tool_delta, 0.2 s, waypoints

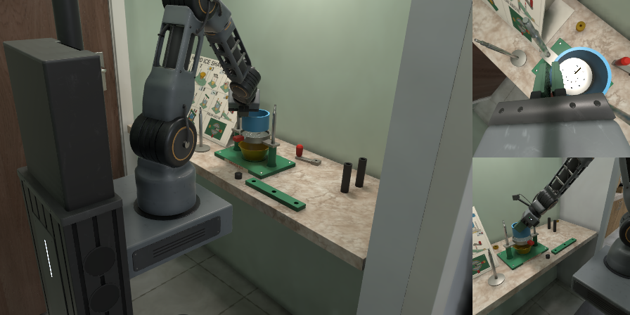R 30 415 1326, -1 69 73, 100 1 0, 7. Base. Camera 591, 1 40 92, 100 -2 0

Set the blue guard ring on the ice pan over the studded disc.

R493500510502501499493 B500500500
